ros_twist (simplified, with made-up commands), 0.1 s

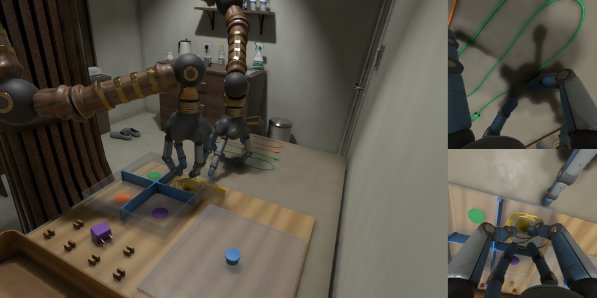R 581 -30 80, -1 -1 -100, 87 -49 0, 34, tips 0 -27 179, 27 0 179, 0 27 179, -27 0 179. L 613 202 9, 0 0 -100, 100 1 0, 34, tips 0 27 162, 146 0 157, 0 -27 163, -146 0 157. Base. Camera 950 -591 483, -37 81 -45, 89 44 7

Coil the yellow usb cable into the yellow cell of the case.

right_twist: {linear: {x: 0.008, y: -0.006, z: -0.008}, angular: {x: 0.02, y: 0.03, z: 1.96}}
right_gripper: {position: 0.034}
right_thumb: {thumb_x: 0.000, thumb_y: 0.000, thumb_z: 0.000}
right_index: {index_x: 0.000, index_y: 0.000, index_z: 0.000}
right_middle: {middle_x: 0.000, middle_y: 0.000, middle_z: 0.000}
right_ring: {ring_x: 0.000, ring_y: 0.000, ring_z: 0.000}
left_twist: {linear: {x: 0.000, y: 0.000, z: 0.000}, angular: {x: 0.00, y: 0.00, z: 0.00}}
left_gripper: {position: 0.034}
left_thumb: {thumb_x: 0.000, thumb_y: 0.000, thumb_z: 0.000}
left_index: {index_x: 0.000, index_y: 0.000, index_z: 0.000}
left_middle: {middle_x: 0.000, middle_y: 0.000, middle_z: 0.000}
left_ring: {ring_x: 0.000, ring_y: 0.000, ring_z: 0.000}
cmd_vel: {linear: {x: 0.000, y: 0.000}, angular: {z: 0.00}}
